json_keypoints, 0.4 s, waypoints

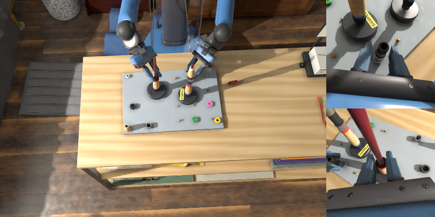R 530 -139 151, 61 47 -64, 61 -79 0, 24. L 472 24 57, 50 -59 -64, -76 -65 0, 37. Base. Camera 1129 -135 1290, -37 2 -93, 5 100 0
{"right": {"points": [457.6, -195.2, 227.7, 516.8, -121.3, 150.7, 543.9, -156.2, 150.7]}, "left": {"points": [412.1, 94.7, 133.7, 449.8, 5.8, 56.9, 493.7, 42.9, 57.0]}, "base": [0.0, 0.0, 0.000]}

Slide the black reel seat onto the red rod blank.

{"right": {"points": [457.9, -195.2, 227.2, 512.8, -116.1, 150.0, 548.2, -161.6, 150.1]}, "left": {"points": [412.3, 94.6, 133.9, 464.1, 17.7, 57.0, 479.7, 30.9, 57.0]}, "base": [0.1, 0.0, 0.000]}
